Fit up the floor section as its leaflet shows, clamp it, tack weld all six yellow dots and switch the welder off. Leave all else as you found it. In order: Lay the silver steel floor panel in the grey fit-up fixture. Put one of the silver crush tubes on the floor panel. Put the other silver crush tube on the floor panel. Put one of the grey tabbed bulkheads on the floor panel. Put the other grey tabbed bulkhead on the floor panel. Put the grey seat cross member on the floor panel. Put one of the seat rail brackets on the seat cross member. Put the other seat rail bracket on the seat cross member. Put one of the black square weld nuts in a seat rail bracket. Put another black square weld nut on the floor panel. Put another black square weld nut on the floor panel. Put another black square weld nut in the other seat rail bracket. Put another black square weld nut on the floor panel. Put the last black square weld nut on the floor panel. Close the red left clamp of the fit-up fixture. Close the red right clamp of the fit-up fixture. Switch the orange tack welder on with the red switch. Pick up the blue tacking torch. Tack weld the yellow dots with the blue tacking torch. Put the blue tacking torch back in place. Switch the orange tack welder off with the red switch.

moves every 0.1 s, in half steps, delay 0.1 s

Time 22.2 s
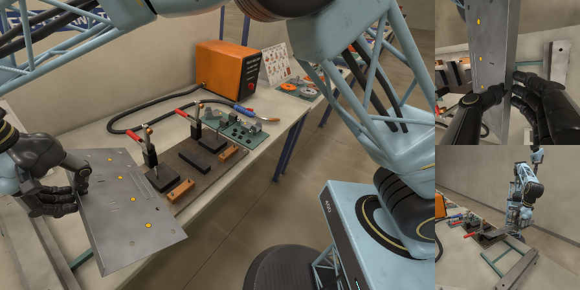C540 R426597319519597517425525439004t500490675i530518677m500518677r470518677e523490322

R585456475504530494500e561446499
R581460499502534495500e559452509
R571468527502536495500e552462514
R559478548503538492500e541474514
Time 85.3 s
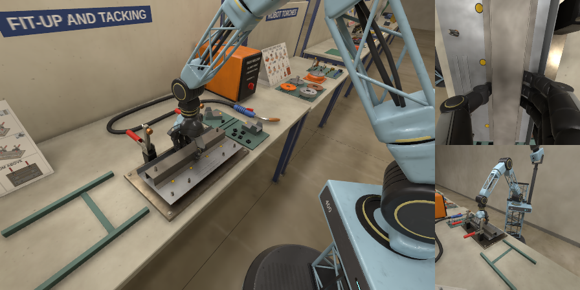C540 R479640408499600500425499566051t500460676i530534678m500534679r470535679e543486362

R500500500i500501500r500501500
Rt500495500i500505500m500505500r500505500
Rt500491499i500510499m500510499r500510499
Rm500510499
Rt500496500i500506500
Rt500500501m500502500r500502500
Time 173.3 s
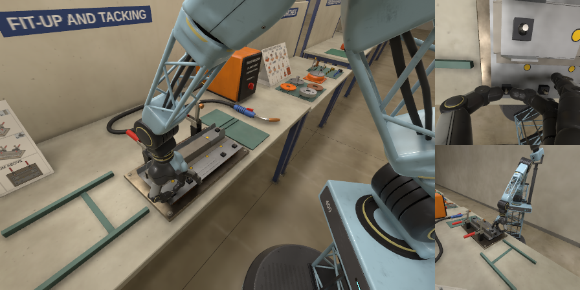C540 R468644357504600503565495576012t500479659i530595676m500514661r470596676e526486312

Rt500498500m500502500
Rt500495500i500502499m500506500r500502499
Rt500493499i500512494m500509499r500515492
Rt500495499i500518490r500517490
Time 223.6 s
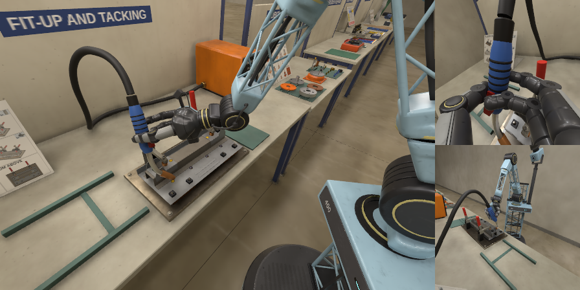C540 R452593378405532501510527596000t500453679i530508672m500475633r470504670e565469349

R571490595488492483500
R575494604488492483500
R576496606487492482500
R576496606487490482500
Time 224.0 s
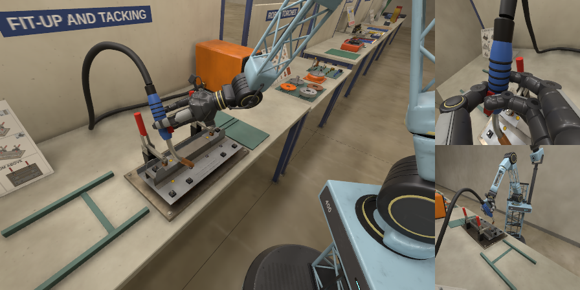C540 R466592396410543495511534594000t500453679i530508672m500475633r470504670e574467353

R576496606487492480500
R576498606485492481500
R574498607485492481500
R575498609487492480500
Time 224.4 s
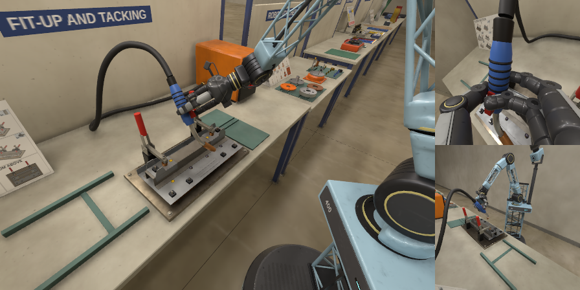C540 R481592417417554486512541591000t500453679i530508672m500475633r470505671e577469361

R576498606487492480500
R575498604487492480500
R574500607487492480500
R574502607487492480500
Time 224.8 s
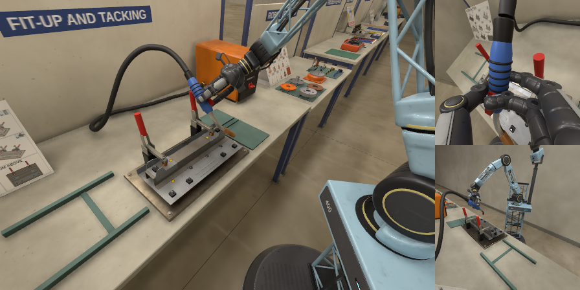C540 R496592438426564477514547587000t500453679i530508672m500475633r470505671e577475372

R575508604484494474500
R574520601482498469500
R569534596480502461500
R568548592480504456500
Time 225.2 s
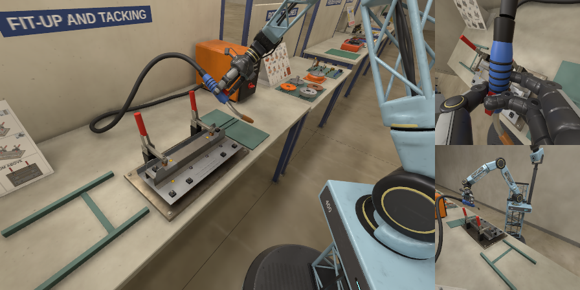C540 R511595458440574468522553582000t500454679i530508672m500475633r470505671e573485385

R565560587481506454500
R562568584482506455500
R558572581484502459500
R556574580486500464500e482612582
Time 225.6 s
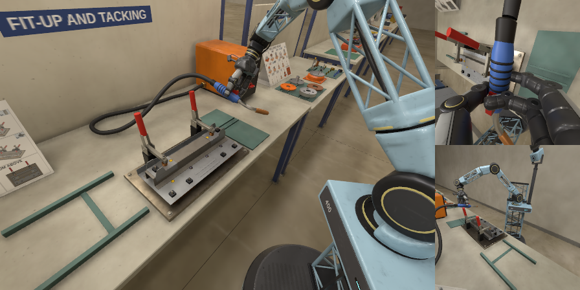C540 R525607475463584460543553573000t500454679i530510673m500475633r470505671e565504401

R555576578491498471500i500485493e503608580
R556574580496498476500e511608574
R556572580503498481500i500484492e510600561
R554570581510498483500e509588549
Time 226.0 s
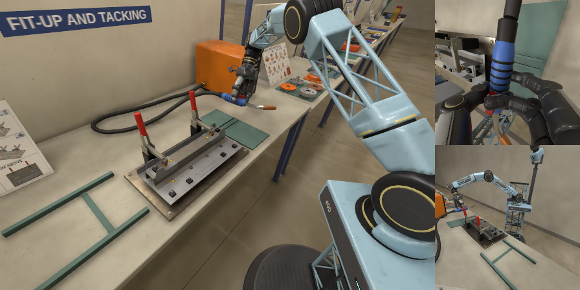C540 R536622491482588455554547570000t500455679i530511673m500475633r470506671e565526416

R556564580518498487500
R556558582525498491500
R556556582528498494500
R552556577530498493500
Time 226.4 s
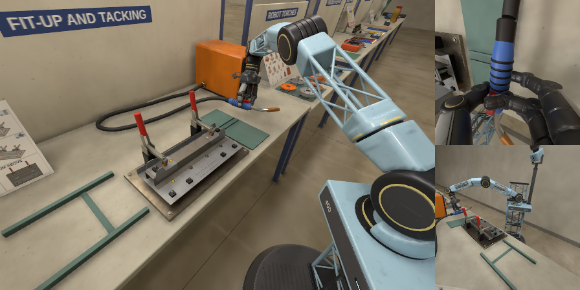C540 R547636508490593466557533575000t500455679i530510673m500475633r470506672e568538423

R540558561524498496500
R526558539518498496500
R516552521511500500500
R508540507
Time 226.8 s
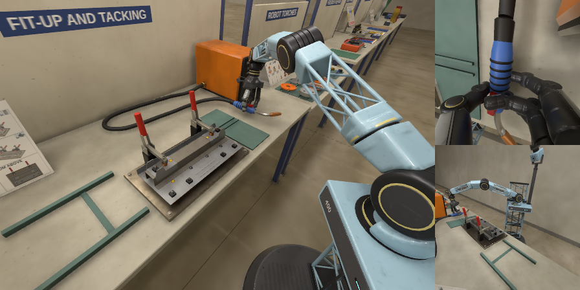C540 R555648519494597478557521579000t500455679i530510673m500475633r470507672e569544425

R503520503
R502508499
hold
R502502499
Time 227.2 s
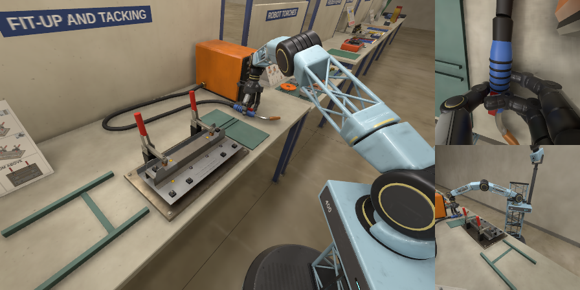C540 R555652520494598479557520580000t500455679i530509673m500475633r470506672e569545426

hold
Rt500480499i500507499m500499494r500509501
Rt500476499r500508501
Rt500476498i500506499m500499494r500508500
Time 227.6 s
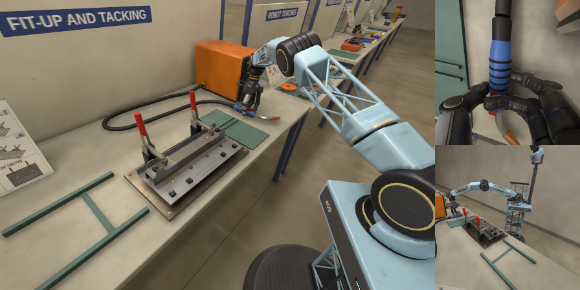C540 R555652520494598479557520579007t500444679i530513672m500474629r470511672e569545426

R497502499502502499500t500480497i500511502m500500495r500512503
Rt500494498i500510504m500500495r500512504
Rt500502499i500506503m500500495r500507503
Rt500506500i500503503m500501495r500503503
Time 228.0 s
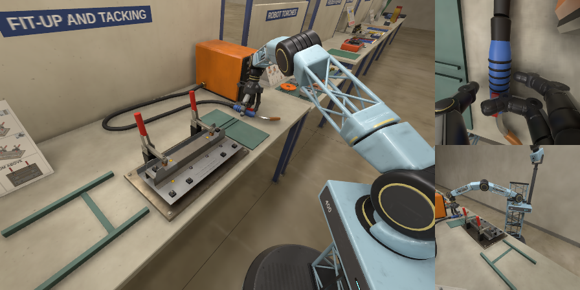C540 R555652520494598480558520579021t500430676i530520674m500474623r470523676e569545425

Ri500502503r500501502
hold
Ri500504503
Ri500507503
Ri500509504
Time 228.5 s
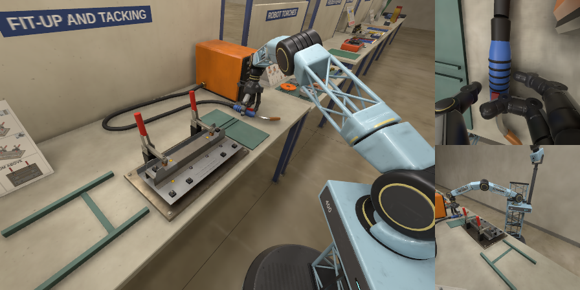C540 R555652520493598481558519579017t500434676i530520675m500475619r470525677e569544425

Ri500512504
R500502500i500515504
R500494500
R502480499i500515503
R502462499i500513503
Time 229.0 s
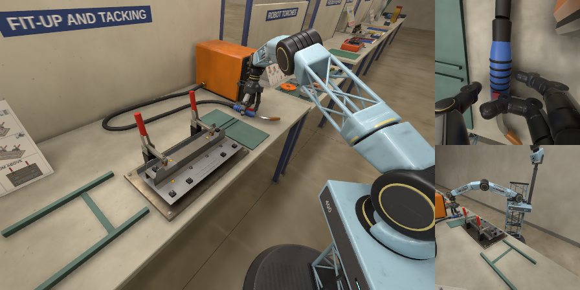C540 R555651520493598481558519579017t500434676i530528678m500475619r470525677e569543425

R500446500i500501501
R500448500i500492499
R500462500t500501500i500490499
R500480500i500492499
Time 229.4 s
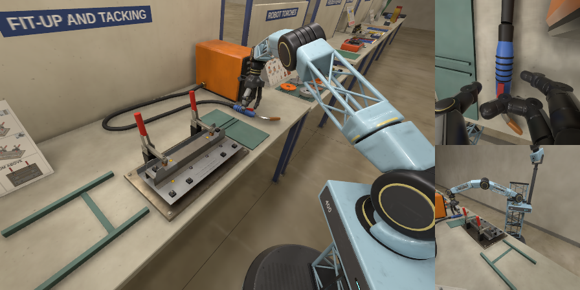C540 R555642520494598481558519579017t500434676i530530679m500475619r470525677e569539423

Ri500496499
hold
hold
Ri500496500r500496501
Ri500496500
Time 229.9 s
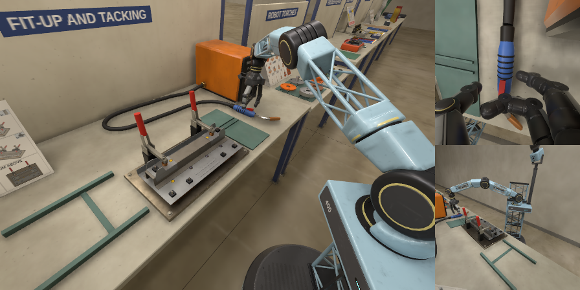C540 R555640520494598480558520579017t500435676i530525678m500475619r470524678e569538423

hold
hold
hold
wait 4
R500496500505504498500
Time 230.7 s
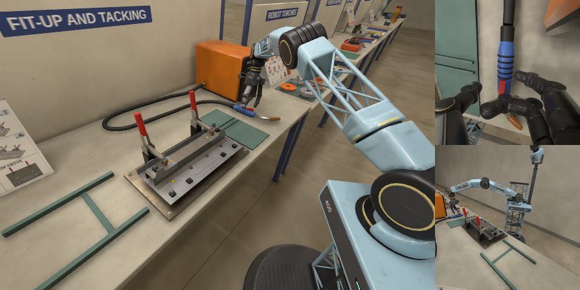C540 R555640520494598480558520579017t500435676i530521678m500475619r470521678e569538423

R502492499513506494500
R504490498522510490500
R504496498526512490500
R505508498523510492500
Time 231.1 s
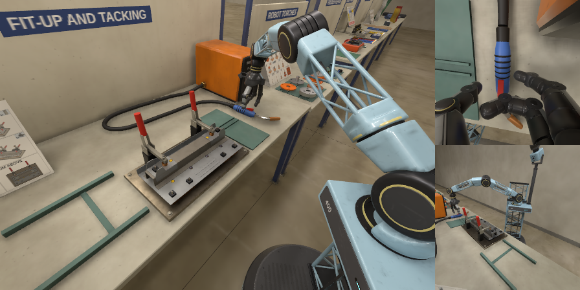C540 R556639520498600493564507577017t500435676i530521678m500475619r470521678e564529417

R505516498515506495500
R502514499507502497500
hold
hold
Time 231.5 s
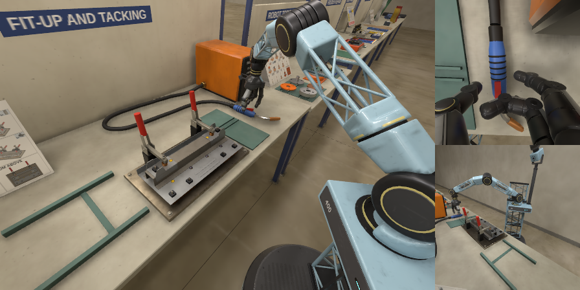C540 R556641520500600499566500575017t500435676i530521678m500475619r470521678e561526415

hold
hold
R499512503500492500500
R498526505500486500500
R499538503500488500500
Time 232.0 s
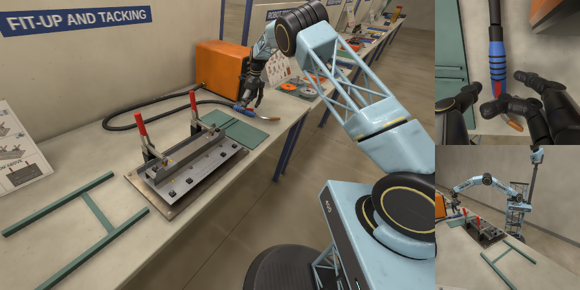C540 R556643520500600500563500577017t500435676i530521678m500475619r470521678e561528415

R500538500
R501534497
R500530500
R500520500
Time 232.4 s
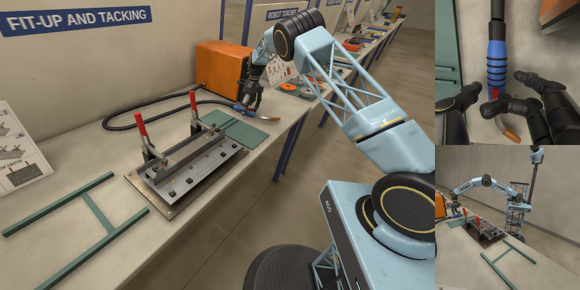C540 R556650521500600499560500580017t500435676i530521678m500475619r470521678e561532417

R500510500
R500504500
hold
hold
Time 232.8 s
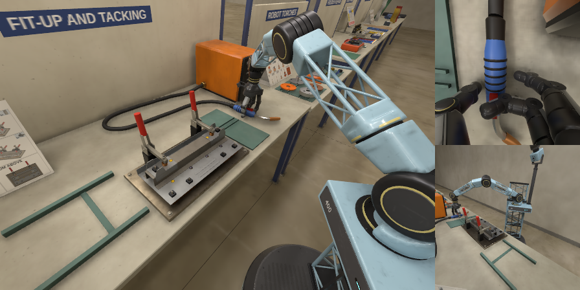C540 R556652521500600500560500580017t500435676i530521678m500475619r470520678e561532417

hold
Rt500527500
Rt500525500i500494500r500494499
Rt500523500i500486495r500486495
Rt500522499
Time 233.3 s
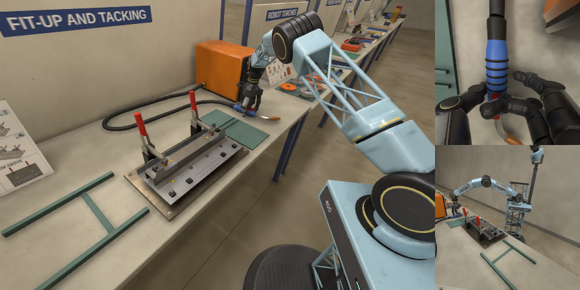C540 R556652521500600500560500580000t500454677i530515677m500475620r470514677e561532417

Rt500523497m500499499
Rt500524496i500496498
Rt500526493m500498498r500494497
Rt500527493m500499499r500492497
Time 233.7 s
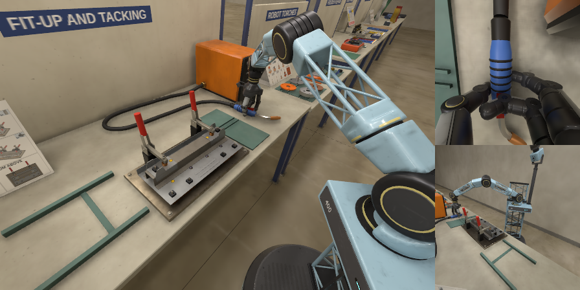C540 R556652520500600499560501580000t500461677i530513675m500474618r470514676e561532418

hold
hold
hold
R499486494499504498500
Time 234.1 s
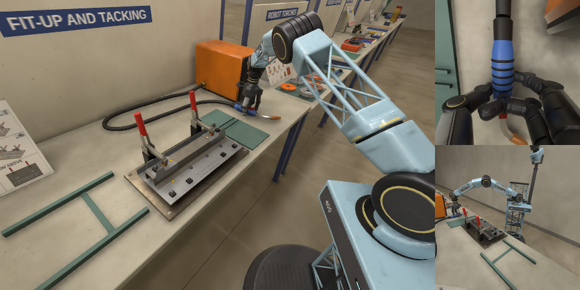C540 R556652520500600499560500580000t500463677i530515676m500474617r470516677e561532417

R493466484498508496500
R481438467497510493500
R468418453494510492500
R455414435492506493500m500501502
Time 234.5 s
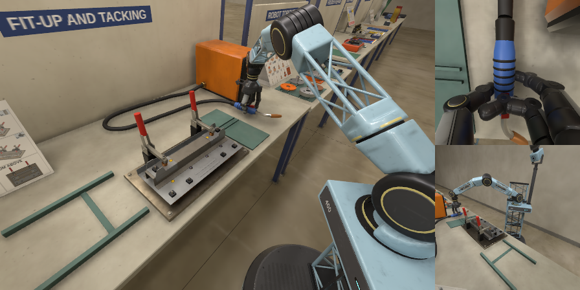C540 R553643515504600497564500576000t500465677i530518677m500474617r470518678e557526412

R443418422493504494500m500503503e454436435
R438418411496502495500i500487495m500503505
R436420410497500499500t500519495i500486494m500504505
R439420413498498505500t500518496i500485494
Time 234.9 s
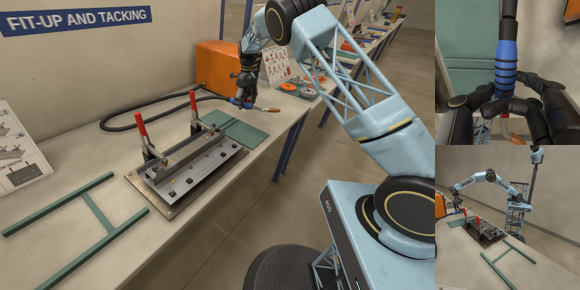C540 R541628498508600494566500575000t500466677i530520678m500476620r470518678e548512398

R442418414501498513500t500517497m500501503
R441414412505498520500
R443414412510498526500
R445416415512496532500e526408401
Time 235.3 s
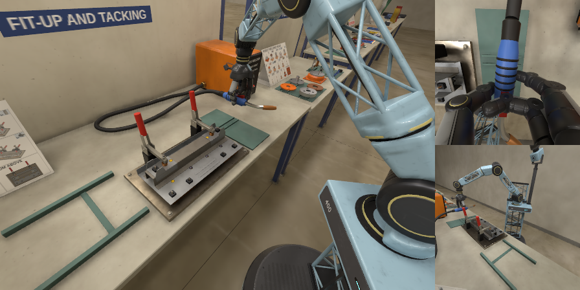C540 R530612481497600498566504575000t500466678i530521678m500476622r470516677e551493380

R445420415512494536500e511422392
R440424415515490544500e510430390
R439430413518488549500e525432395
R441438412518488551500e554432410
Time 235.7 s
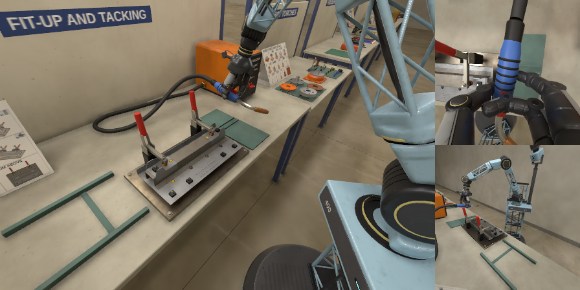C540 R517598464469595508561514578000t500465678i530522678m500476622r470515676e553478358

R438450410517488547500
R438466410513490540500
R438478410512492532500
R434488411510494526500
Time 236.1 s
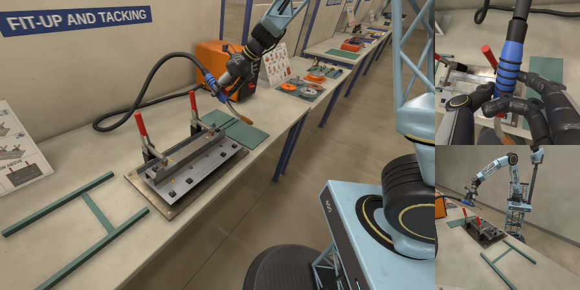C540 R504590446444581516553520582000t500466678i530522678m500476622r470515676e567467345

R434494411508496523500
R437498412505496522500
R437498412506496519500
R435496413507496521500
